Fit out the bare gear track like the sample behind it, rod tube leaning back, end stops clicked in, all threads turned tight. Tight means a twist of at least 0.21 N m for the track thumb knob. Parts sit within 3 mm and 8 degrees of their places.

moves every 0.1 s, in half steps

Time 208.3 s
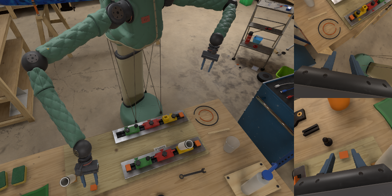C550 R424764319510584446402500481052e355653438 L602726498476586456413500549042e666672639

R506534500
R506544500
R501538501
R500530503
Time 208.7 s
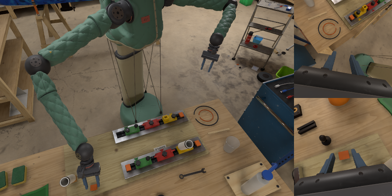C550 R425772318510584446402500481052e358658436 L602726498476587456413500549042e667672638

R500524506
hold
R499500504
hold
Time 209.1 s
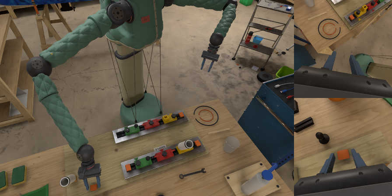C550 R425776318510583446402500481052e359660436 L602725498476586456413500549042e666672639

hold
R500496503500500500460
R500496503500500500460
R500496503500500500460
R500496503500500500460
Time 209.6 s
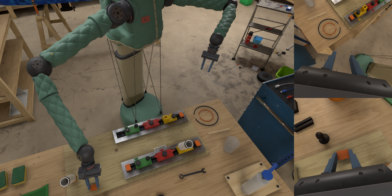C550 R425776318510584446402500481035e359660436 L602726498476587456413500549042e667672638

R500494503500500500490
R500494503500500500490
R500496503500500500490
R500496503
hold
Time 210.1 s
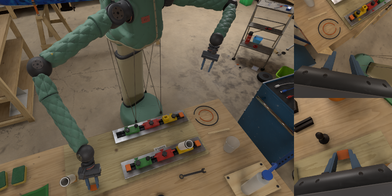C550 R425776318510584446402500481035e359660436 L602726498476587456413500549042e666672639

hold
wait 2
R501470510499504501500
R505448520497508500500
R512440538499518499500
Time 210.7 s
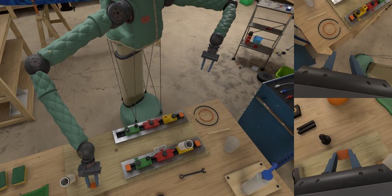C550 R426770320508583445401500485035e357657437 L602726498476587456413500549042e667672639

R519452557500528500500
R522466568500536500500
R525480574500538500500
R523492575500538500500
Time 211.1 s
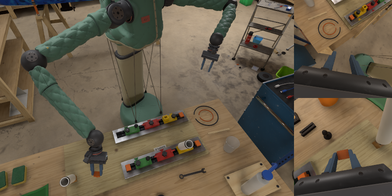C550 R430764334495583445400500510035e354652439 L602726499476586456413500549042e666672639

R525498577500540500500
R523498578500540500500
R523496578500540500500
R523496578500540500500
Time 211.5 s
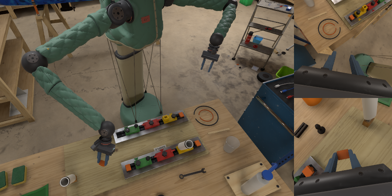C550 R435764349480583448407501537035e355653438 L602726498476587456413500549042e667672638

R526498578501540499500
R526498578501538499500
R525496577501538501500
R523496578501540501500
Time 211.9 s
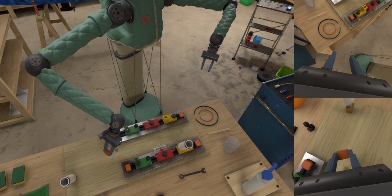C550 R440764365467584456421500561035e357657437 L602726499476586456413500549042e667672638

R526498578500540500500
R526498581500538500500e526530483
R523498578500538500500
R526496578500538500500
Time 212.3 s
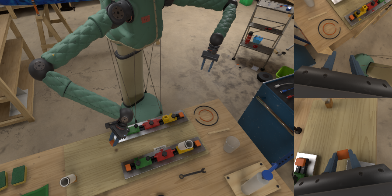C550 R446765381456584467441501581035e361662434 L602726498476586456413500549042e667672638

R526500578500538500500
R525500574500536500500
R522506568501534501500
R518510553501526501500
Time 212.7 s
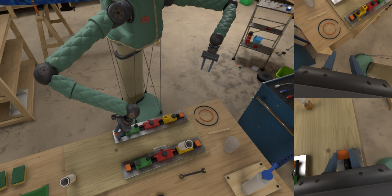C550 R451766395449583479463500593035e365668432 L602726498476586456413500549042e667672638

R512514535500518500500
R505508520
hold
hold
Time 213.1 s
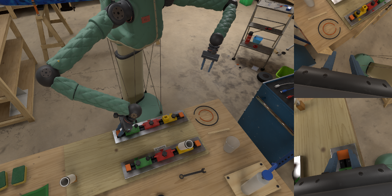C550 R452768398448584482468501595035e366671432 L602726498476587456413500549042e667672638

hold
R500500500
R499504499
R499506501
R500504503
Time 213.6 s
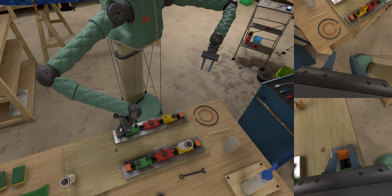C550 R451769398448584482468500595035e367671432 L602726498476586456413500549042e667672638

R500502503
hold
hold
hold
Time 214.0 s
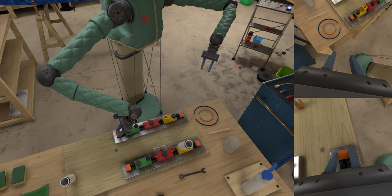C550 R451769398448584482468500595035e367672432 L602726499476586456413500549042e667672638

R500502503
R500506503
R500510503
R500512503
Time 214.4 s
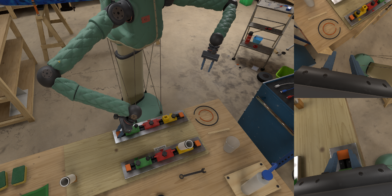C550 R451770398448583482468500595035e367672432 L602725499476586456413500549042e667672638

R500516503
R499520501
R499520501
R499516501
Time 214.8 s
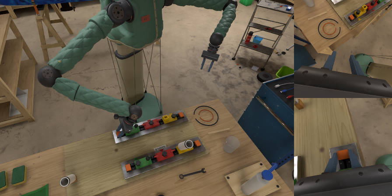C550 R451771398447583482468500595035e368673432 L602725499476586456413500549042e667672638

R499510501
R499502501
R499496501
R499492501
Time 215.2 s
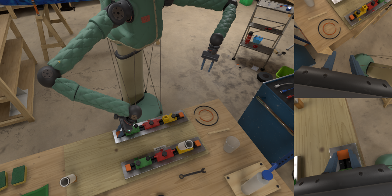C550 R451771398448583482468500595035e367673432 L602726498476587456413500549042e667672638

R500490503
hold
R501490501
hold
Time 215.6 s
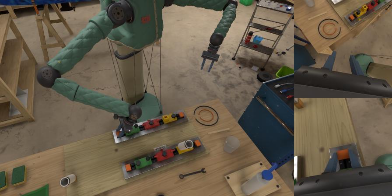C550 R451771398448583482468500595035e367672432 L602726498476587456413500549042e667672638

R501490501499500499513
hold
hold
hold
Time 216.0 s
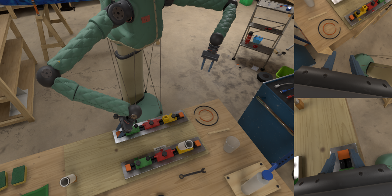C550 R452769398448584482468501595048e367672432 L602725499476586456413500549042e667672638

hold
hold
hold
R500470503500500500514
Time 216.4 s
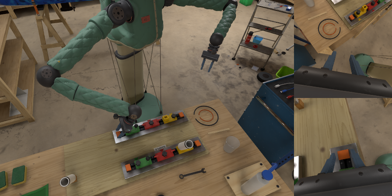C550 R451770398448584482468501595048e367672432 L602726498476587456413500549042e667672638

R500438503
R500406503
R497392503
R494386497500496500500
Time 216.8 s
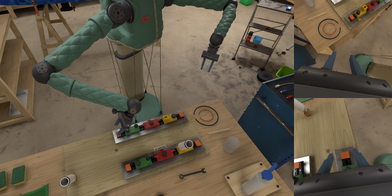C550 R452757398448584482468501595062e363665433 L602726498476586456413500549042e667672638

R489392489500490500500
R478408469501482501500
R465428450501474501500
R457454439500466500500
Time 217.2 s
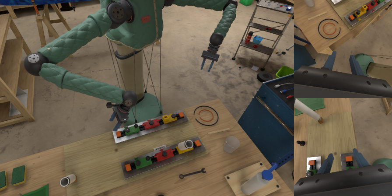C550 R447735391451584476456500590062e357653436 L602726499476586456413500549042e667672638

R453474434500462500500
R451488433500462500500
R451492430500460500500
R453496432500460500500
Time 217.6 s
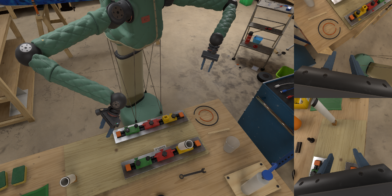C550 R437732377459584464434499575062e350642442 L602725498476586456413500549042e667672638

R453496432500460500500
R453496434500460500500
R451494430500460500500e481476521
R454494433499460499500
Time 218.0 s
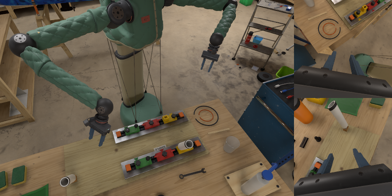C550 R427732362470584455415499553062e345634448 L602726498476586456413500549042e667672638

R455496435499460499500
R454496436500460500500
R453496434500460500500
R454494436500462500500
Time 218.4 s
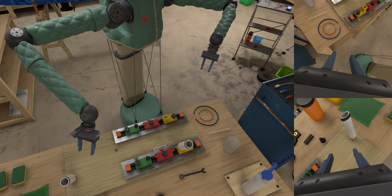C550 R418732348485584449404499527062e342628452 L602725498476586456413500549042e667672638

R453494434500462500500
R453496434501460499500
R454496436501460499500
R454496436500460500500
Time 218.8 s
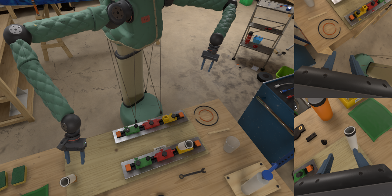C550 R408732334500585448400500500062e341626453 L602726498476586456413500549042e667672638

R457498439499462499500
R458506443500462500500
R462512450500466500500
R473522464499476501500
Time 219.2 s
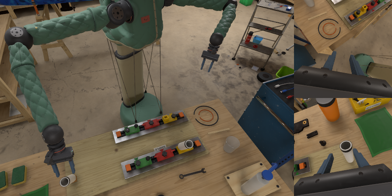C550 R400734321514585450403500474062e343629451 L602726498476587456413500549042e666672638

R483524480499486501500
R493516496
hold
hold
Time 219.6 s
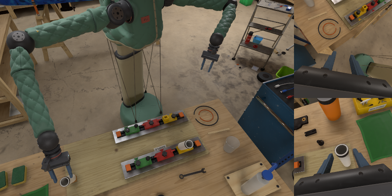C550 R397738318516585450405500468062e344631450 L602726498476587456413500549042e666672639

hold
R500496503
hold
hold
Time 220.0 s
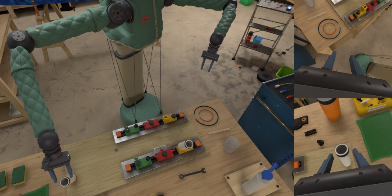C550 R397738318516585450405499468062e344631449 L602726499476586456413500549042e667672638

R500498503
hold
R500496503
hold
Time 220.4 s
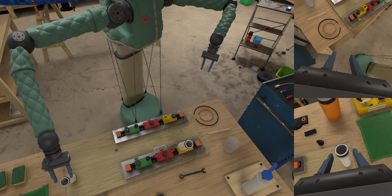C550 R397738318516585450405499468062e344631449 L602726498476587456413500549042e666672639

hold
R503520503
R503546503500502500500
R504562504
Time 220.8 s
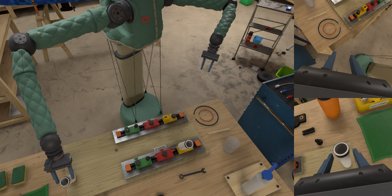C550 R398745318516585450405500469062e345634448 L602726499476586456413500549042e666672639

R501554501
R500546503
R500530503
R500514506
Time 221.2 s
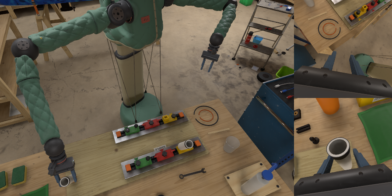C550 R398754318516585450405500469062e347639445 L602726498476587456413500549042e666672639

R499500504
hold
R500496503
R500496503500500500460
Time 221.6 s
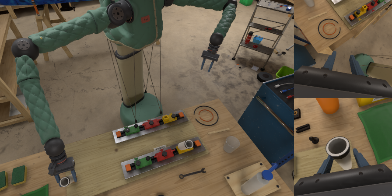C550 R398754318516585450405499469062e347639445 L602726499476586456413500549042e666672639

R500496503500500500460
R500496503499500499460
R500496503499500499460
R500496503500500500490
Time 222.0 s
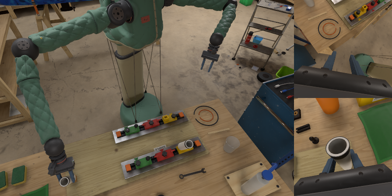C550 R398754318516585450405500469042e347639445 L602726499476586456413500549042e667672638

R501496501500500500490
R503496503500500500490
hold
hold
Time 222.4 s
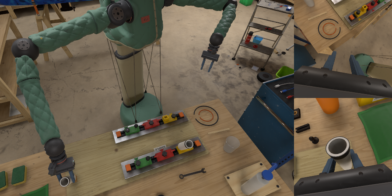C550 R398754318516585450405499469042e347639445 L602726498476587456413500549042e667672638

R500496503
hold
hold
hold
R500486503
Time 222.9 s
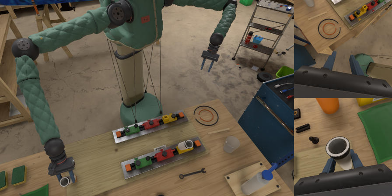C550 R398754318516585450405500469042e347639445 L602726498476586456413500549042e666672639

R501474501
R501458501
R503448503
R507438507
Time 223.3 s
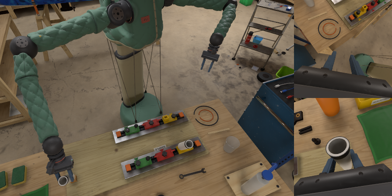C550 R398748318516585450405500469042e346636447 L602726498476587456413500549042e666672639

R515432513
R531430526e489488514
R552440542e490490513
R573458554
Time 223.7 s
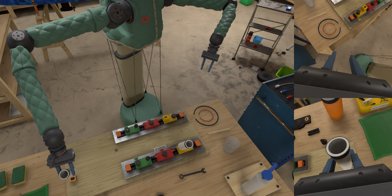C550 R404735322516585450405500469042e343630451 L602726499476586456413500549042e666672639

R586478564
R596490569499500499500
R596494569
R594498570499498499500
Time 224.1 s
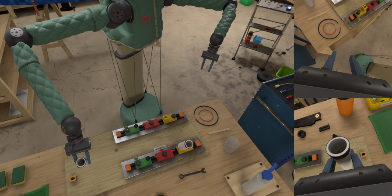C550 R420733334516585449405500469042e342628452 L602726498476586456413500549042e666672638

R594498570
R595496572
R597496573
R595496572
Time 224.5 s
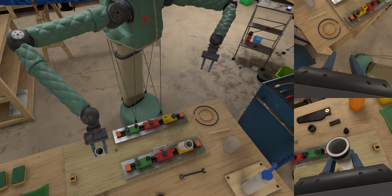C550 R442733349517584449405500468042e344631450 L602726498476587456413500549042e667672638

R596496569497500500500
R597496570
R595498572
R594498570
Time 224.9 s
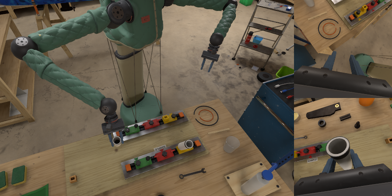C550 R459733361517584448405499468042e348638445 L602726498476587456413500549042e667672638

R594496570
R593496569
R593496569
R597498573499500499500
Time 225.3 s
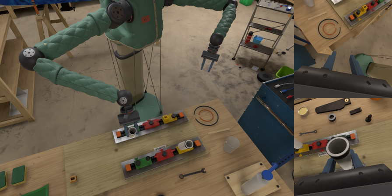C550 R481733377517584448405499468042e355650438 L602726498476587456413500549042e667672638

R597496570
R595496572e571578455
R595496572e577578455
R594496570e584578457
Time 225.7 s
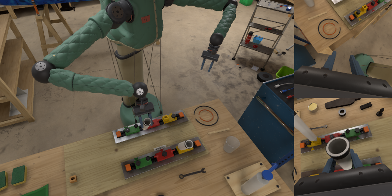C550 R501733391517583448405500468042e367665430 L602726498476587456413500549042e667672638

R594498570
R594496570
R593498569499498499500
R587500566
